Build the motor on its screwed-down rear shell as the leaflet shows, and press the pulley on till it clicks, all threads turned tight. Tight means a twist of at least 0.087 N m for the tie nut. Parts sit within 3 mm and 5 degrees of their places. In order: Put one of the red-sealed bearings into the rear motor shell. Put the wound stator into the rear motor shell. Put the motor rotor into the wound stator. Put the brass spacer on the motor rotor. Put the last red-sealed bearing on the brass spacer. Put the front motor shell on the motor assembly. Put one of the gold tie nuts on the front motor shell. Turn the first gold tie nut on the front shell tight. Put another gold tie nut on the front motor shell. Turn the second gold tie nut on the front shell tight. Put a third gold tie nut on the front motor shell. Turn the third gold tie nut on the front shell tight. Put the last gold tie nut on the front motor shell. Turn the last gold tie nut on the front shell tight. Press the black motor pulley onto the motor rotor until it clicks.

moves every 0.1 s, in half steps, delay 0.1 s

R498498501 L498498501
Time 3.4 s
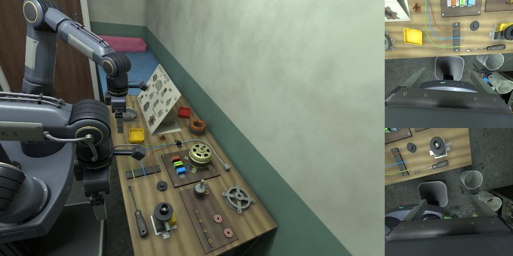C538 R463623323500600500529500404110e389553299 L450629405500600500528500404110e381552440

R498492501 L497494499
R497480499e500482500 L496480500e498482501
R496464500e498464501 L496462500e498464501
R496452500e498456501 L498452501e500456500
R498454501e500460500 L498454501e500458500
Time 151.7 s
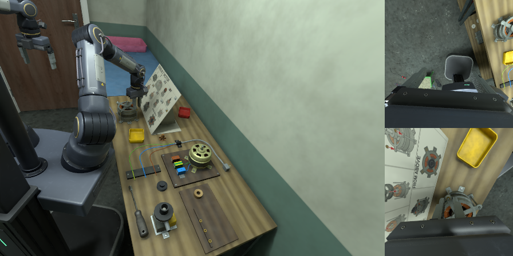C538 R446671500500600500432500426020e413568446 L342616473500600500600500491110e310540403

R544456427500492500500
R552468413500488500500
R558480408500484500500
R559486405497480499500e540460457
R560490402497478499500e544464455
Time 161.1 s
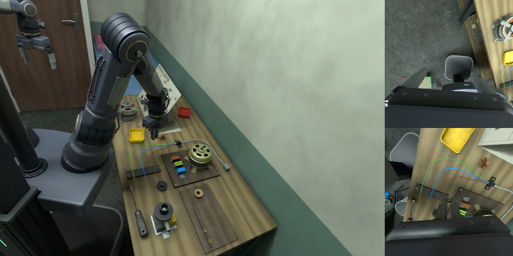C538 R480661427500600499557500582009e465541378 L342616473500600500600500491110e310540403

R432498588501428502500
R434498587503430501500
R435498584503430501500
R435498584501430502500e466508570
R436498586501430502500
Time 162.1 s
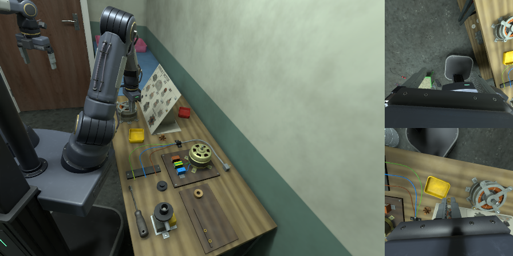C538 R443661474500600499431501573009e448545419 L342616473500600500600500491110e310540403

R435502584501430502500e475532562
R435504584500434500500
R437506583500440500500
R437512581503450501500
R436520579503462501500
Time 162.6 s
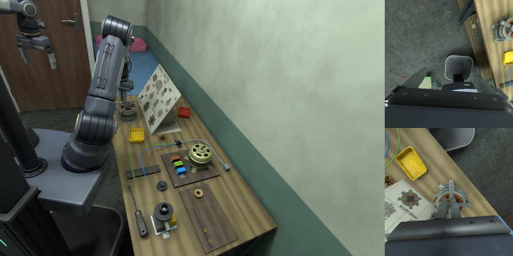C538 R425662498500600499402500519009e442555436 L342616473500600500600500491110e310540403

R445530570501474502500
R456538557500484500500
R474542535502492499500
R488536516
R497520504501500502500
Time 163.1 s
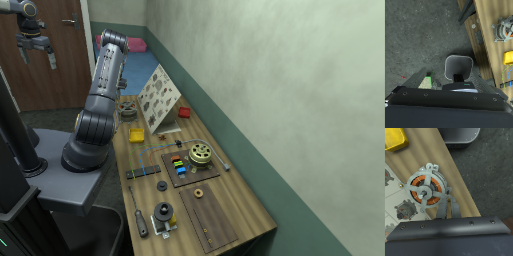C538 R413672513501600500400501500009e434569451 L342616473500600500600500491110e310540403

hold
hold
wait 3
R503498496
hold
hold
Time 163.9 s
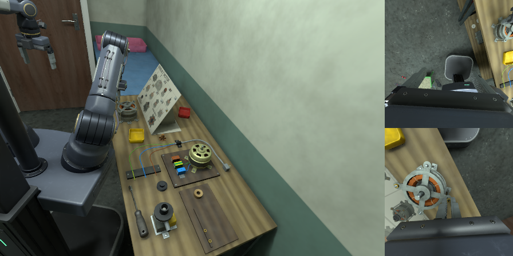C538 R413674513500600500400500500009e434571452 L342616473500600500600500491110e310540403

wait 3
R503502498
R504506500
R504508500
R502510499
R501512497
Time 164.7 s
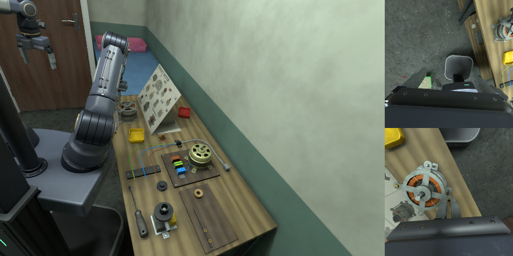C538 R413675514500600500400500500009e434572453 L342616473500600500600500491110e310540403

R503512496
hold
hold
R503502496
R503494496
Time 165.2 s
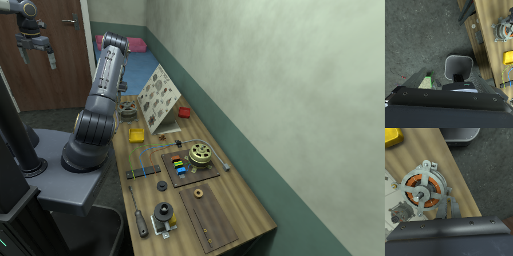C538 R413676514500600500400500500009e434572453 L342616473500600500600500491110e310540403

R503488496
R503482496
R503480496
hold
hold
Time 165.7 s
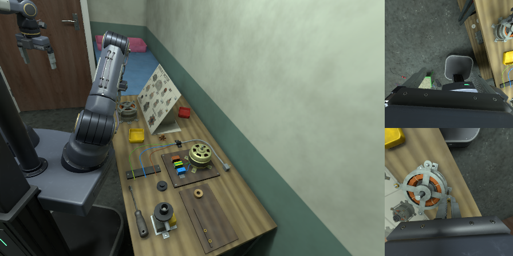C538 R413674513500600500400500500009e435571452 L342616473500600500600500491110e310540403

hold
hold
hold
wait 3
R499502498
R499506498
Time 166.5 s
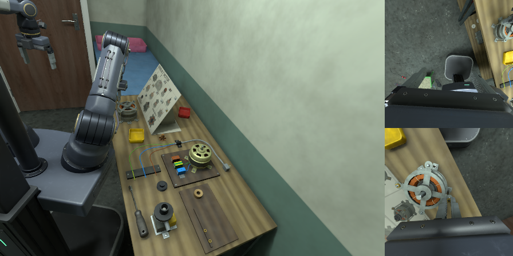C538 R413674513500600500400500500009e435571452 L342616473500600500600500491110e310540403

R499508498
R499510498
R501512497
R500510496
R500508496
